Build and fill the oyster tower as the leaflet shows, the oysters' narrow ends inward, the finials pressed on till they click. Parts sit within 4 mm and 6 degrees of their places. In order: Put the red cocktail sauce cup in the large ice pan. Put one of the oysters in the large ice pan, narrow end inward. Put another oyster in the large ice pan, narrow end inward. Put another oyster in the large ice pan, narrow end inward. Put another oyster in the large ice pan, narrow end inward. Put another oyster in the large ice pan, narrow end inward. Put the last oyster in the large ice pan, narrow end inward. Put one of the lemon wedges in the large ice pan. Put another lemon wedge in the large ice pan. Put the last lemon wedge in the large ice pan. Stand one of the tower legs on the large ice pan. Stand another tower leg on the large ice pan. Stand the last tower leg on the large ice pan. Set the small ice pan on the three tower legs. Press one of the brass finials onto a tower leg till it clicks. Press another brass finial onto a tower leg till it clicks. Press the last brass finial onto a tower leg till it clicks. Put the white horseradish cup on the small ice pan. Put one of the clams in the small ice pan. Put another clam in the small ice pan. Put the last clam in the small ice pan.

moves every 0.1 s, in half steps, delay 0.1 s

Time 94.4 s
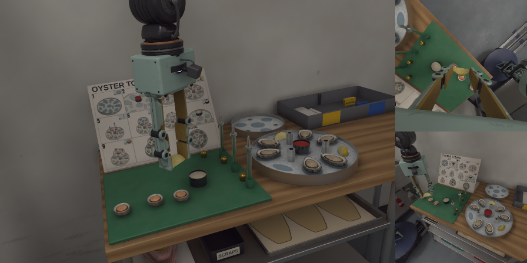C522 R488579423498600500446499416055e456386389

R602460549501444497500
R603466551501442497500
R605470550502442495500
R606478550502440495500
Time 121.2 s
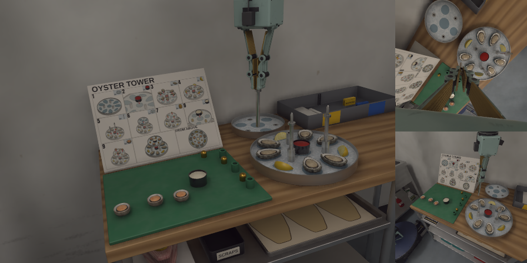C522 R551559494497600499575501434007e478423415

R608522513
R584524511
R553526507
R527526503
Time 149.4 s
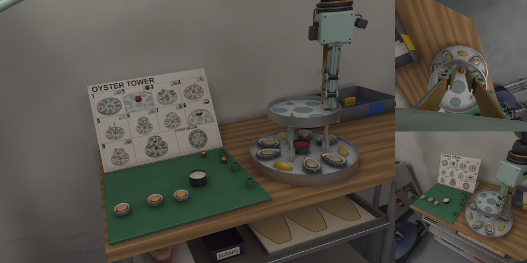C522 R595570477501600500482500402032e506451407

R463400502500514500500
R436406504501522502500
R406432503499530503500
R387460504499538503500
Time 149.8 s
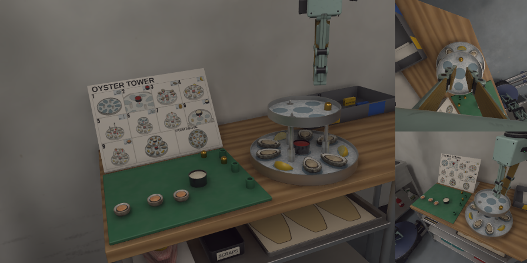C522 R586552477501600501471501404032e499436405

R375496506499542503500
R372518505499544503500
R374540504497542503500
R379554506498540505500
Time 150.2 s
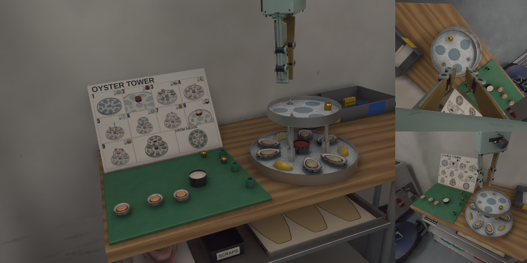C522 R561551478502600501444502417032e484417403

R386566506499538504500
R391574504499536504500
R395584503499534503500
R402590505499534503500
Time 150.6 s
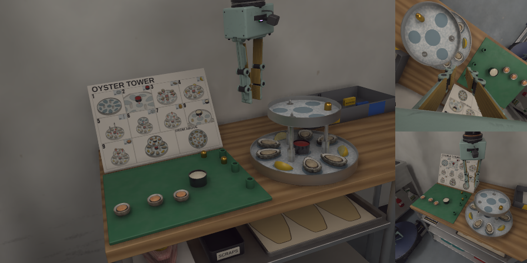C522 R537565478501600500424501436032e473411407

R412598503499530503500
R425604503501526504500
R442602503501518504500
R462592501501512502500
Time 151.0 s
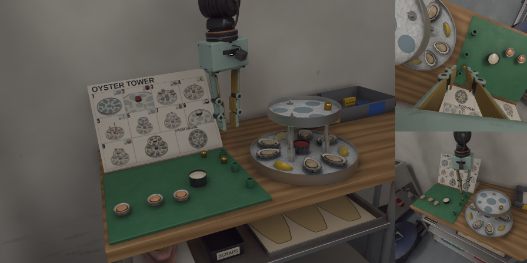C522 R520586479501600500412501453032e469414415

R481572500501506502500
R489552500
R497528499
R500516500
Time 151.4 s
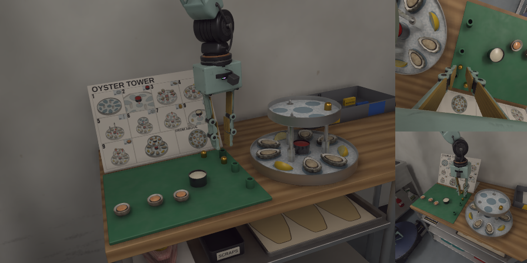C522 R516600479500600499410500456032e470422421

R500506500
hold
R500500500
hold
hold
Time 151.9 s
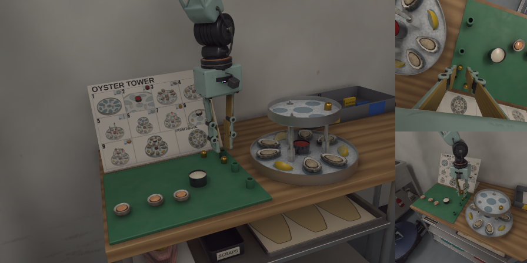C522 R516601479500600500410500456032e471424421

R501508502
R503520503
R503536503
R503546501
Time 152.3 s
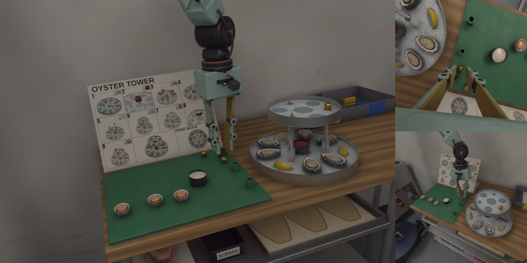C522 R516605479500600500410500456032e472427423

R500544500
R500532500
R500516500
R500508500
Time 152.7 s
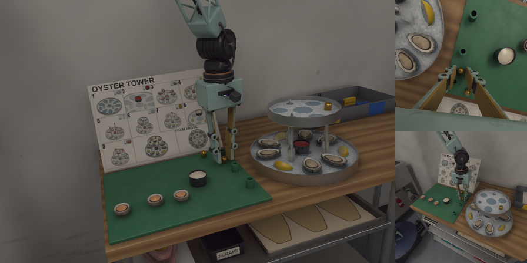C522 R516612479500600500410500456032e474431425

hold
R500500500
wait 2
R500500500500502500468
hold
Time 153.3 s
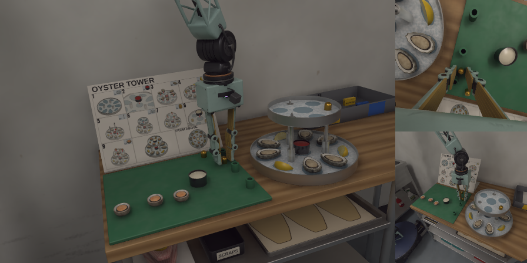C522 R517612479500600500410500456032e474432425

hold
hold
hold
hold
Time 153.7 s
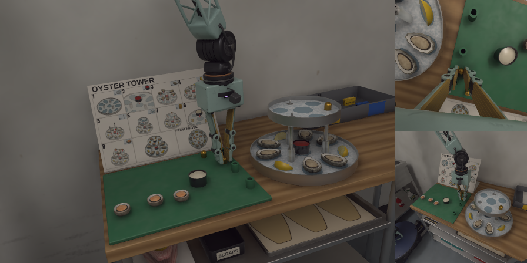C522 R517612479500600500410500457019e474432425

R500494500
R500482500
R502460499
R504428501
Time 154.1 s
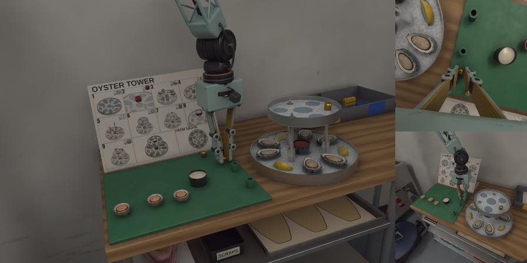C522 R517611479500600500410500457018e474430425

R510400503
R524380508
R541378513498502501500
R562384519499504503500
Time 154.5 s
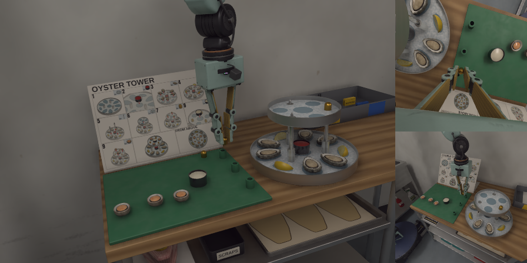C522 R519592480501600501410501457018e470419418

R578396523498504501500
R597412528498504501500
R609430534500506500500
R621448536502508499500
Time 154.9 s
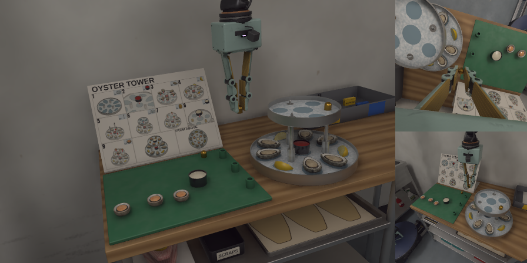C522 R533570485499600499409499459018e472415413

R625466537501506497500
R623484537501506497500
R614500534502506495500
R595514528502506495500
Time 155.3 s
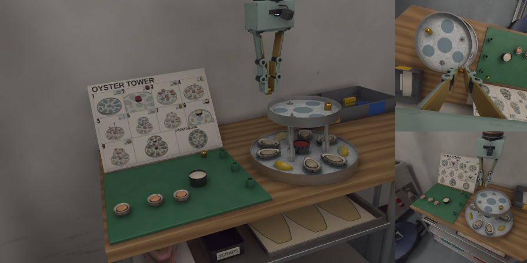C522 R560561493498600499407497464018e488435416

R571522520
R540528511502502495500
R517526505
R503518503
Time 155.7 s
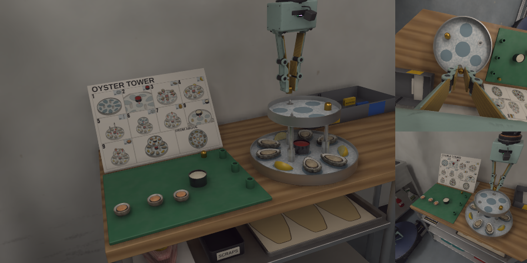C522 R572564497498600499406498466018e493445418

R501508502
R500504500
hold
hold
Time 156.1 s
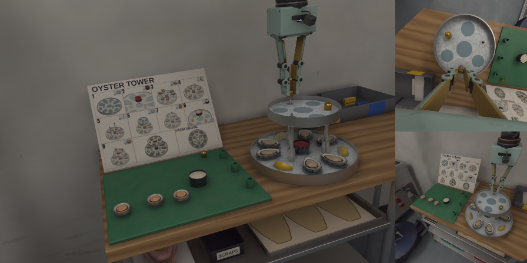C522 R573567497500600500406500466018e493445418

hold
R500506500
R502514499
R502518499
R500518500
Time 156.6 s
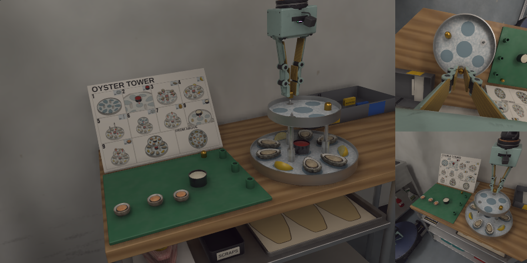C522 R573568497500600500406500466018e493446419

R500516500
R500518500
R500516500
R500516500
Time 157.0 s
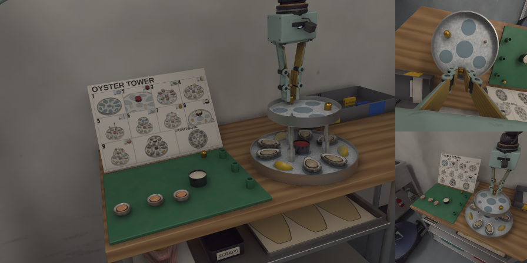C522 R573572497500600500406500466018e494448419

R500516500
R500522500
R499526498
R497528499
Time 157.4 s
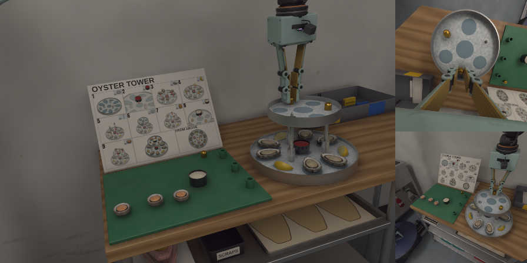C522 R573573497500600500406500466018e494448419

R497528499
hold
R499514498
R499506498
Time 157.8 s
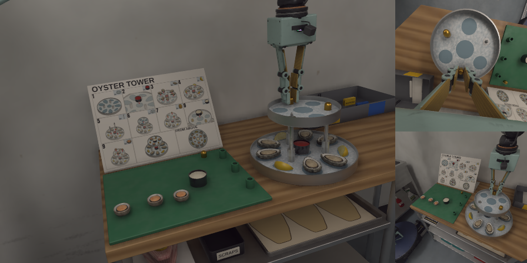C522 R573573497500600500406500466018e494448419

R500504500
hold
hold
R499504498500500500510
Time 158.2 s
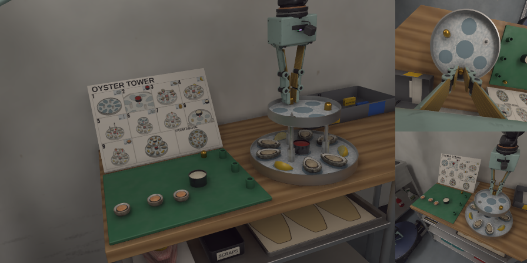C522 R573573497500600500406500466018e494448419

R499504498500500500509
hold
hold
R498494501
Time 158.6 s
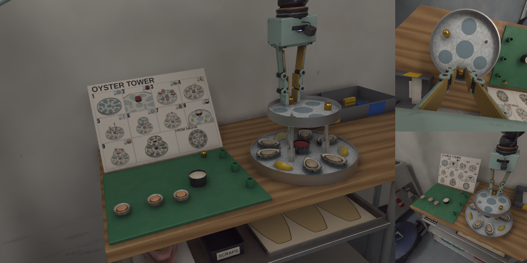C522 R573574497500600500406500466027e494448419

R499486503
R499480503
R500476500
R500476500
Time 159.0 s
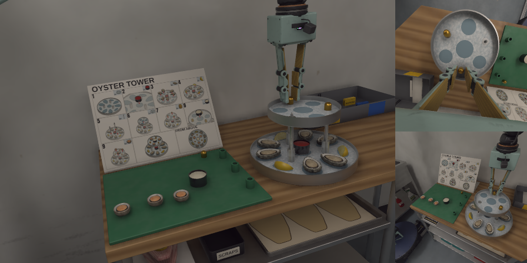C522 R573572497500600500406500466027e494447419

R500482500
R501490502
hold
hold
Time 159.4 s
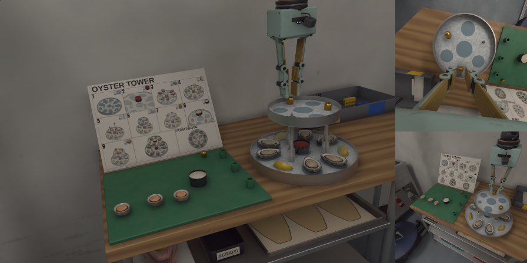C522 R573568497500600500406500466027e493446418

hold
R499500498500500500473
hold
R500500500
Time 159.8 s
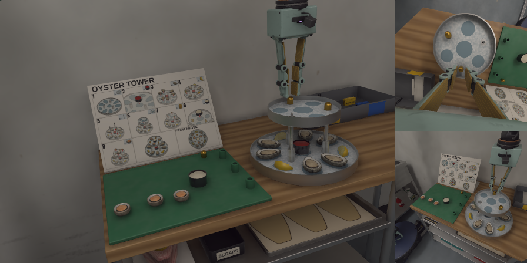C522 R573568497500600500406500466024e493446418

hold
hold
hold
hold
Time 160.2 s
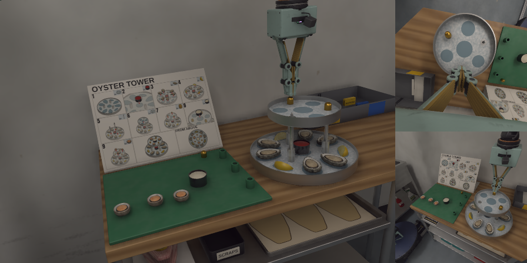C522 R573568497500600500406500466000e493446418

R500506500
R500514500
R500520500
R500522500
R500526500
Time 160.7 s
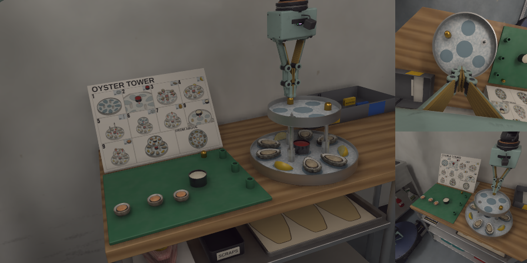C522 R573569497500600500406500466000e494446419

R500532500
R499534498
R499530498
R499522498
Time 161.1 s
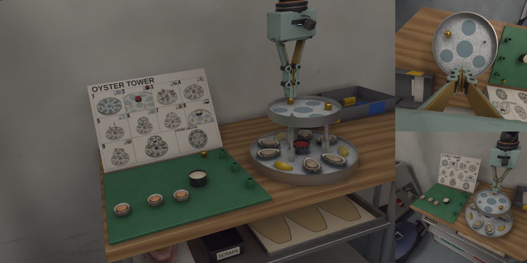C522 R573570497501600500406501466000e494446419

R497512499
R497500499
R500492500
R500490500
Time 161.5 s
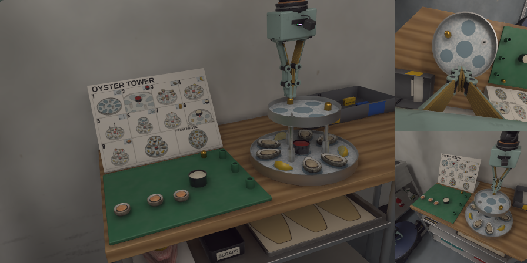C522 R573570497500600500406500466000e493446419

hold
hold
hold
R498488501500500500532
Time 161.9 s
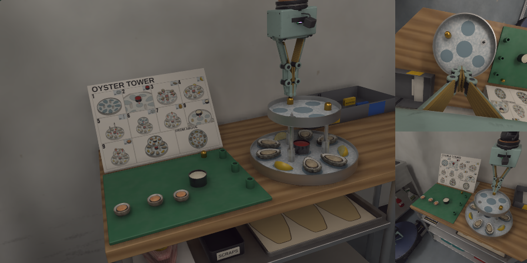C522 R573568497500600500406500466000e493446418

R492474501
R470460498
R444460496
R409478496
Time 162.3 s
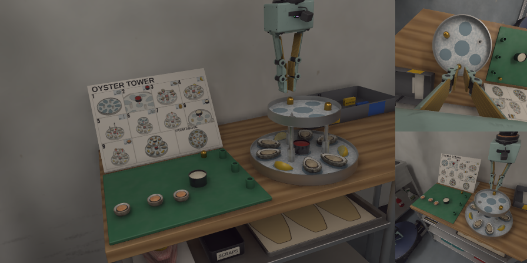C522 R569563497500600500406500466025e491441418

R386502495
R375526495
R375538495
R377550494
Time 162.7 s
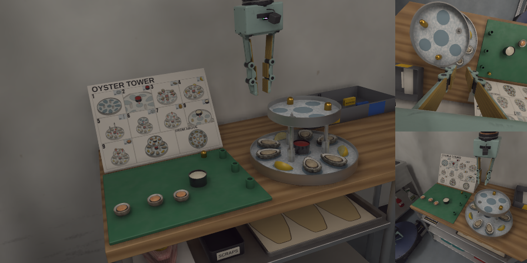C522 R546564496501600501406502466032e479425417

R380558496
R384564494
R388570495
R394576495
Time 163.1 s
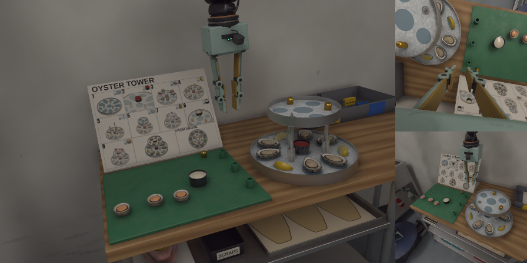C522 R519578494502600500406502466032e465418421

R403582496
R425578497
R444572496
R468558499
